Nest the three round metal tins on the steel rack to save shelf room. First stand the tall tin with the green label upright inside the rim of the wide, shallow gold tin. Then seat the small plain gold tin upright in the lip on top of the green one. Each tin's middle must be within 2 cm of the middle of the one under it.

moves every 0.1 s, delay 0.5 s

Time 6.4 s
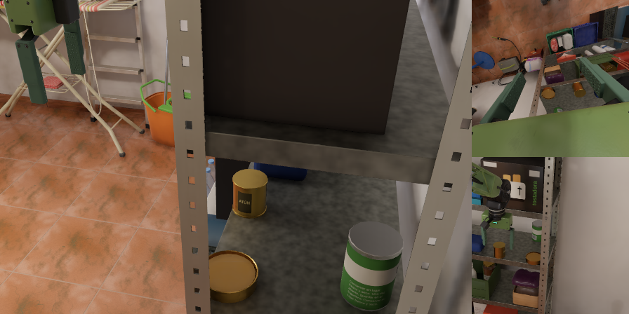C533 R433574424500600500522500598104e337459463

hold
R501501500499499501500
R502502499497496502500
R504505497494492503500
R505507496491489504500
R507510494487485506500
R509512492484481508500
R511513492482478509500
R512513491480477509500
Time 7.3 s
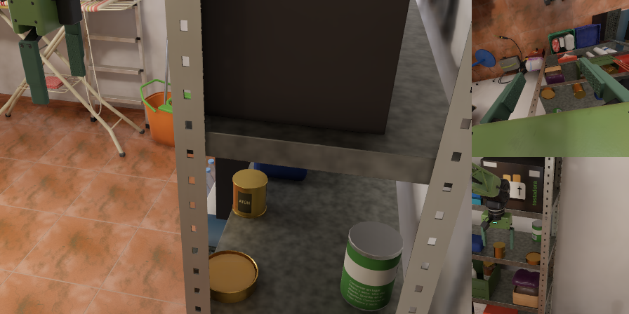C533 R433574424499600498519502598104e338459463

R513513491479476509500
R515512491479476510500
R515511492479476510500
R516512492479475510500
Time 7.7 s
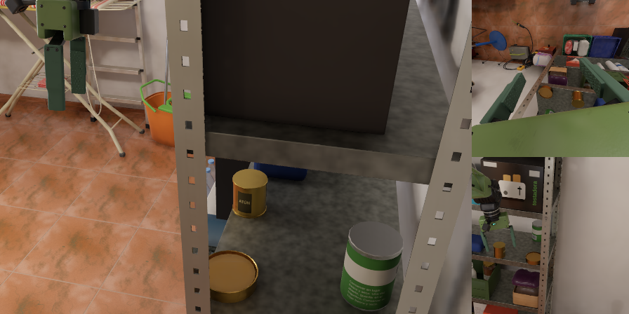C533 R436578421493598479496521598104e344462467

R516511493479475510500
R517511493480476510500
R518512494480476509500
R518511494479476509500
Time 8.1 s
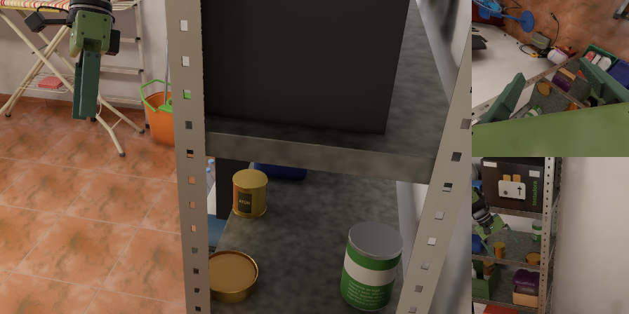C533 R443584417494583445455547576104e353466472

R518511496479475510500
R519511497480475510500
R518511497480476509500
R519512497480476509500
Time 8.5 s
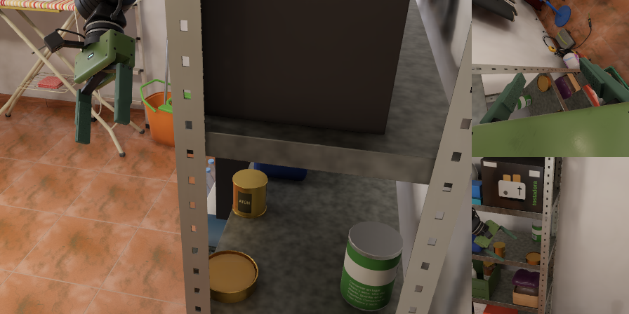C533 R450589414508563423426556538104e361471477

R519512499479475509500
R519513500479475510500
R518512500481476509500
R517512500482478508500
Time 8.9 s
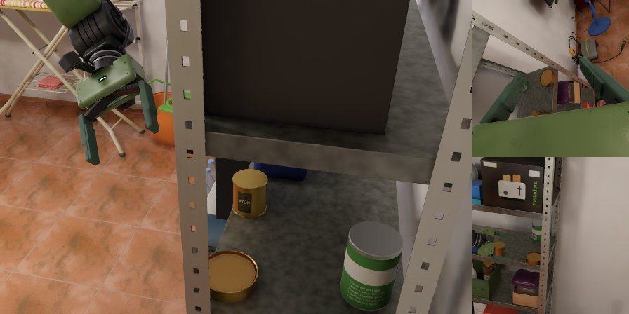C533 R458594412531541414413548491104e368476478

R514510501484481507500
R511509501487484506500
R508506501490488505500
R505504500493492503500
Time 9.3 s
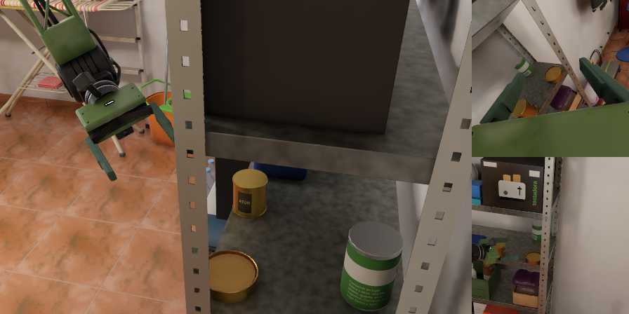C533 R467599412557521421419526448104e376483473

R503502500497496501500
R501501500499498500500
hold
hold
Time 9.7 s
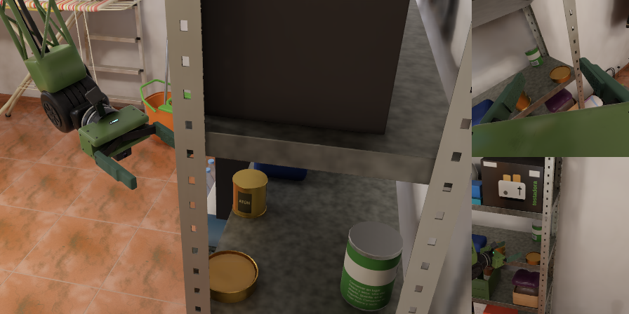C533 R473604413575512435434505425104e380489466

R502500499
R511500495500500501500
R523502491501500501500
R535503487501500501500
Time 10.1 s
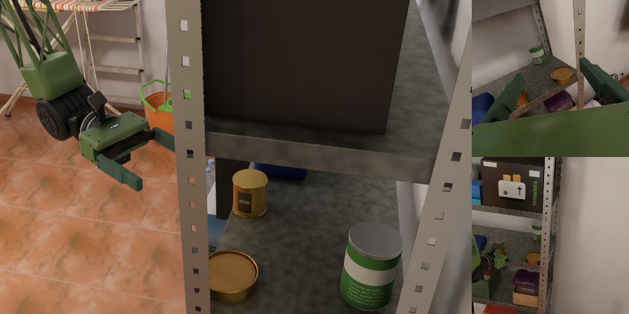C533 R474604413578510439438500421104e381491463

R544504484501500502500
R549505481502499502500
R550505481502499502500
R550505481501499502500
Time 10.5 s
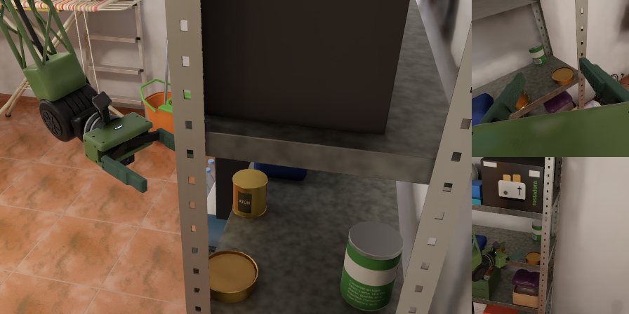C533 R477605411578511439439500421104e382492462

R551504482501499502500
R551505481502500502500
R550505481502500502500
R548505482501499502500
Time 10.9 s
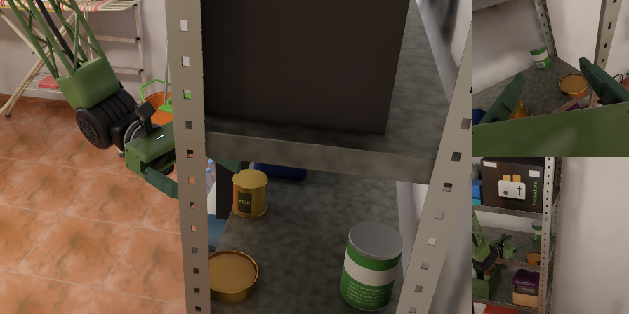C533 R497606404578514440439500421104e387498460

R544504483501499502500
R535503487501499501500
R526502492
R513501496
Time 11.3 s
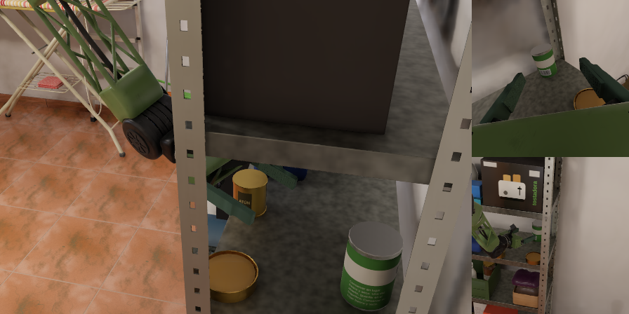C533 R519609396578518440439500421104e395509456

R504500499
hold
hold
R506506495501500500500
